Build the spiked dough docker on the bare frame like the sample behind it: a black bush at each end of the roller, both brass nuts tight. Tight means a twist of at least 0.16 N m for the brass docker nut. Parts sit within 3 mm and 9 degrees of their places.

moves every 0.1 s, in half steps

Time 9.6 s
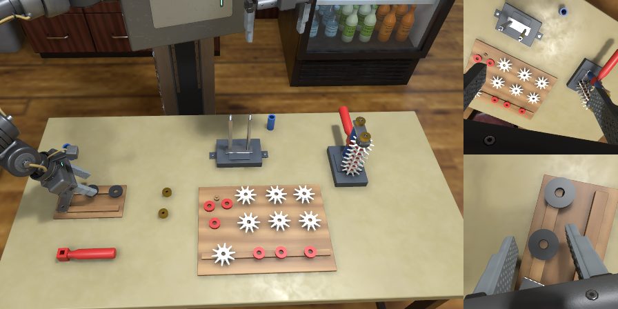C553 R407716389544586523547500412051e338621409 L524627430500600500596500529110e580554459

hold
hold
R500516500
R498532501501500502500
R500536503
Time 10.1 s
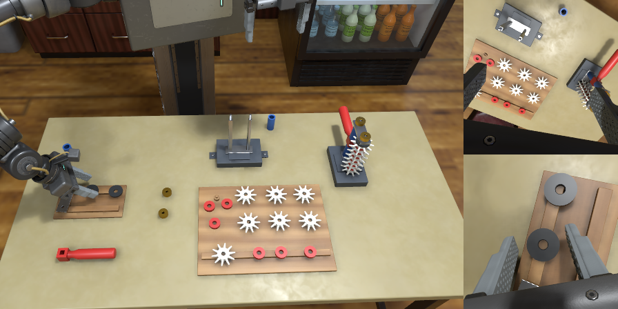C553 R407719389544587524547501412051e339622408 L524627430500600500596500529110e580554459

R500528500
R500518500
hold
hold
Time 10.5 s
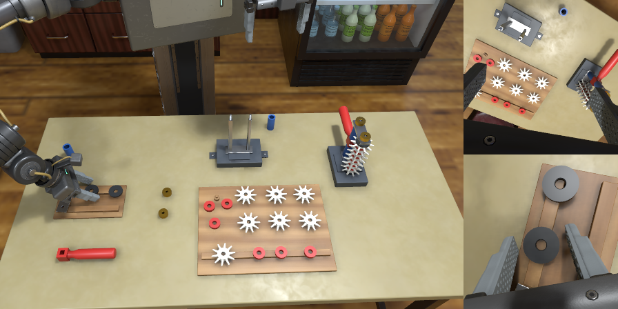C553 R407723389544587524547501412051e340624407 L524627430500600500596500529110e580554459

hold
R501500502500500500460
R500500500500500500460e502496496
R500500500500500500460e503492498
R500498500500500500460
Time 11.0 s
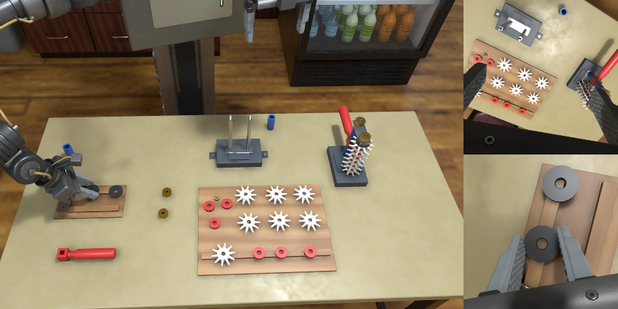C553 R407723389544587524547501412034e340623406 L524627430500600500596500529110e580554459

R501498502500500500490
R500500500500500500490
R500500500500500500490
hold
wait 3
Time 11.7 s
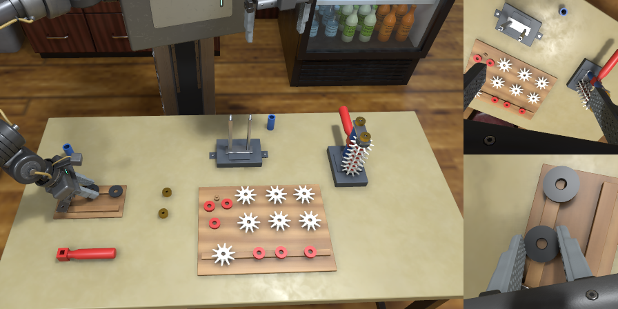C553 R407723389544587524547501412034e340623406 L524627430500600500596500529110e580554459

R500476500 L513508498503492500500e506498508
R507450503500498500500 L527516493504482502500e513496518
R537432510500488500500 L535520490507472503500e516494523
R569432524500478500500 L536518492508464504500e513492525
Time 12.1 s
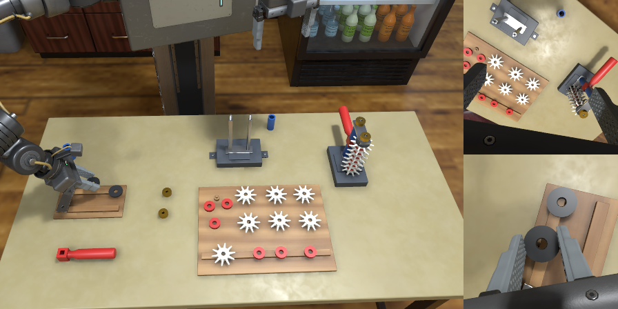C553 R412713391543587526551500414034e340619407 L529630429499600504591500542110e582554461

R590438529500472500500 L536518489508462504500e515494524
R597444532500470500500 L536520489506460505500e522508514
R598450533502470499500 L535520490507460507500
R600452534502468499500 L533520491507460507500
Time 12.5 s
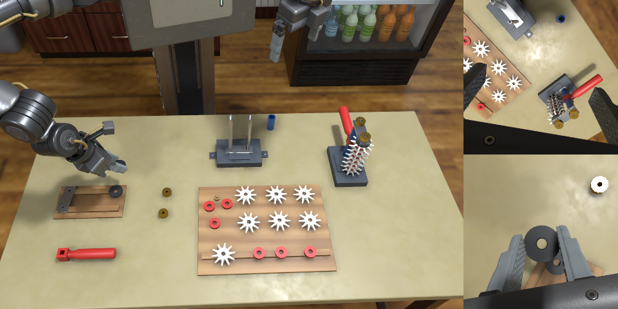C553 R431702397537587534568501426034e352613396 L536634426493599508576500566110e587555464

R600452534500468500500 L533518491507460507500
R602452535500470500500 L535518490506460505500
R599456535502470499500 L535520490506460508500
R600456534502470499500e614466460 L533520491506460508500
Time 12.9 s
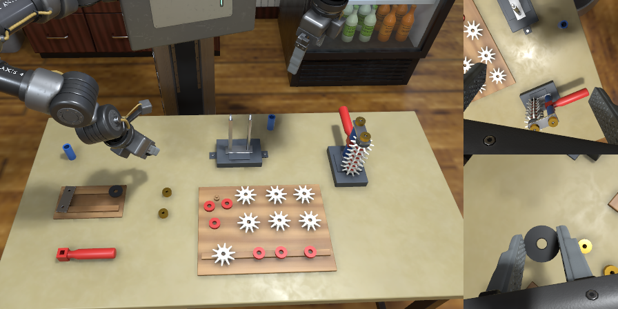C553 R451692404528587542582501443034e371608386 L542638424485598510554500584110e594561465

R602456533500470500500 L533520491504460509500
R603456534500470500500 L533520491503462508500
R602458535502470499500 L533518491503462508500
R600460534500468497500 L533518491504460509500
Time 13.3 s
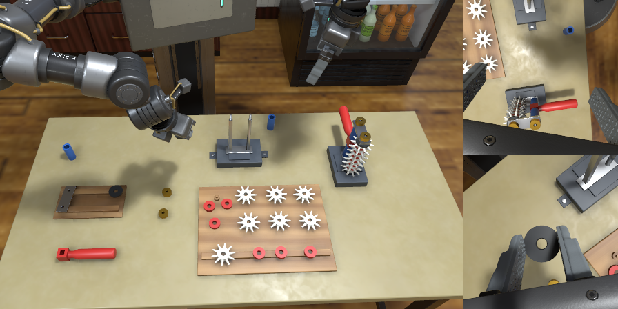C553 R472684411518586547592501462034e396601380 L549642422477597507529500596110e602568468

R599462532499470498500 L533518491503460510500e537530528
R602464533500470500500 L533520491500460510500
R603466534500470500500 L533518491500460510500
R604470536500470500500 L533518491500462510500
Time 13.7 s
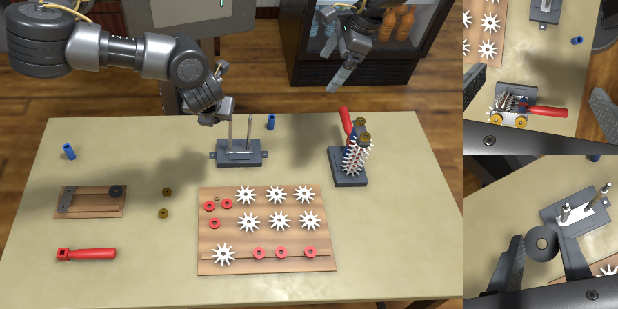C553 R493677417508586550598501483034e422595381 L556645420469595501501500600110e609575474

R604476536499470498500 L533518491500462510500
R600488534500472497500 L533520491499460508500
R581510528500478497500 L533520491497460510500
R558530520500484500500 L530518491497460510500
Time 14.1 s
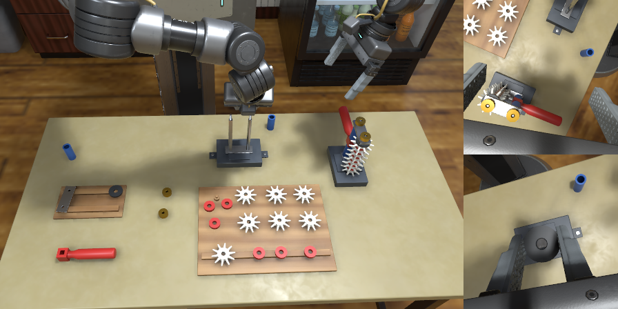C553 R511676423499586550600500501034e447593390 L563650419463592490473500596110e616583481

R529532509 L530518491497460510500
R508520501 L531518488496460508500
L532520490496460508500
L530518491493462507500
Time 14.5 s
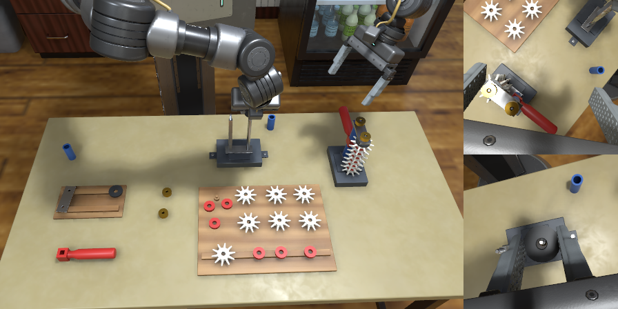C553 R514680424498586550600500503034e453595392 L569654416462590477448499585110e621590488

R498500501 L533518491493462507500
L533518491493462507500
L535520490495468506500
L535520490497480502500
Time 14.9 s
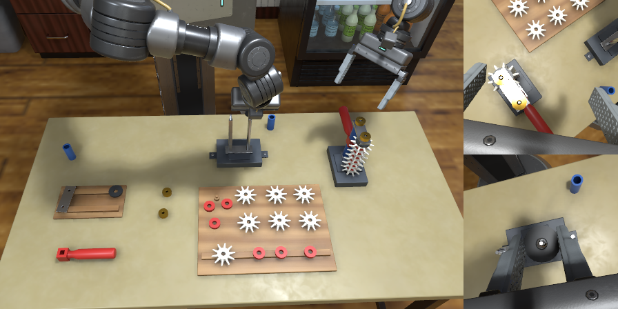C553 R514680424498586550600500503034e453595392 L576657414465587465429500571110e624597495

L523514494498490501500
hold
hold
hold
hold
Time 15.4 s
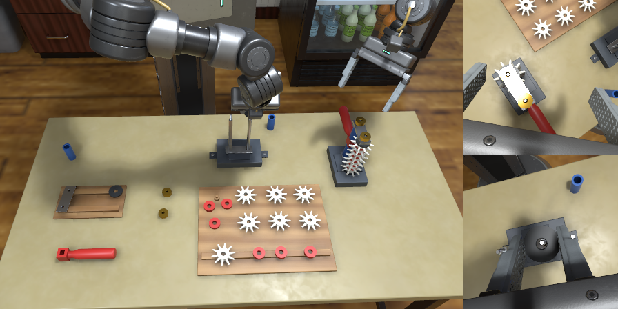C553 R514680424498586550600500503034e453595392 L578659414466587464427500568110e625599497

hold
R497502500 L499498498
hold
L497498500
hold
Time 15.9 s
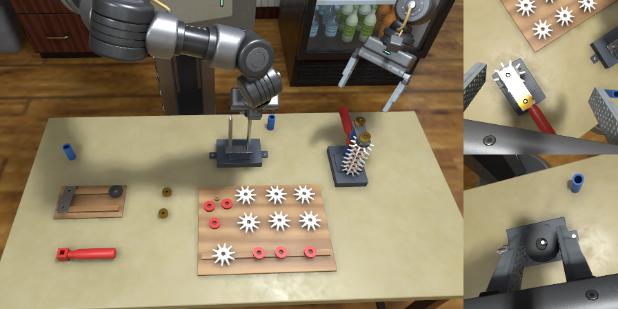C553 R513680424498586550600500503034e453596391 L578658414466587464427500569110e625598497

hold
L500500500
R501504502
R500516503
R500530503500498500500
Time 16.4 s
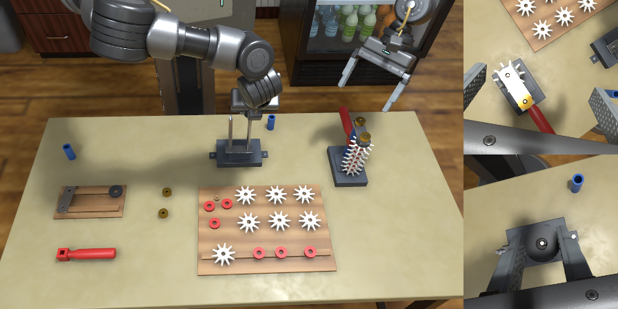C553 R513681424498586550600501503034e453596391 L578658414466587464427500569110e625598497

R498544501
R500560500
R500580500
R500596500
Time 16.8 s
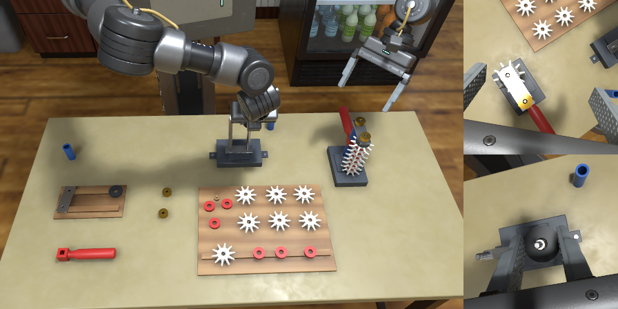C553 R513693424498586550600501504034e456604391 L578658414466587464427500569110e625598497

R500604500
R498602501
R498588501
R498566501
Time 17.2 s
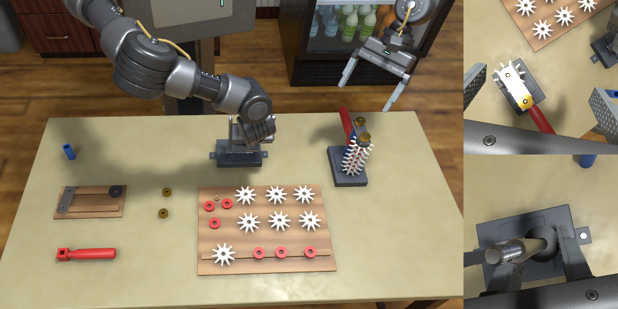C553 R513713424498586551600501504034e459618392 L578659414466587464427500569110e625598497

R498538501
R500516500499500498514
R500504500500500500513
hold
